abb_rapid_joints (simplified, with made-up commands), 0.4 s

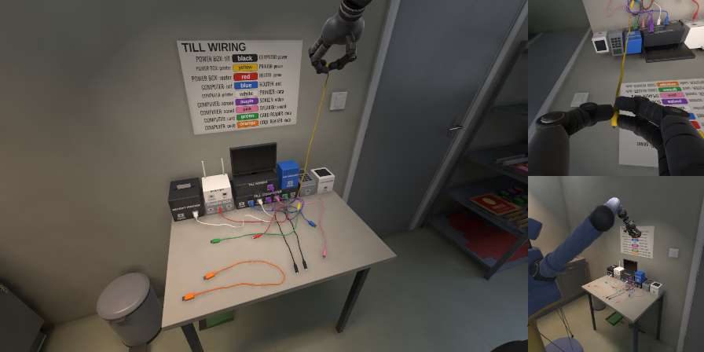R joints 150 51 -123 98 -78 5 53, 840 -468 1424, 62 -14 -77, 21 98 -1, 2, tips 0 -14 159, 15 8 161, -15 12 161. Torso joints 664. Base. Head -17 32. Camera 141 -34 1501, 81 -24 -54, -29 -96 0
MoveAbsJ [150.0,50.8,-122.7,98.1,-78.0,4.9,53.2], v10, fine, tool0;
g_MoveTo 1.6;
Set_thumb [0.0,-14.1,159.3];
Set_index [15.2,7.8,160.7];
Set_middle [-15.2,12.1,161.0];
Set_torso [664.2];
Set_base [0.0,0.0,0.0];
Set_head [-17.0,32.1];

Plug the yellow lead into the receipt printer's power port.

MoveAbsJ [149.6,49.3,-120.7,99.8,-76.5,6.6,53.3], v150, fine, tool0;
g_MoveTo 0.4;
Set_thumb [0.0,0.8,149.3];
Set_index [15.2,-5.1,152.6];
Set_middle [-15.2,-0.9,153.7];
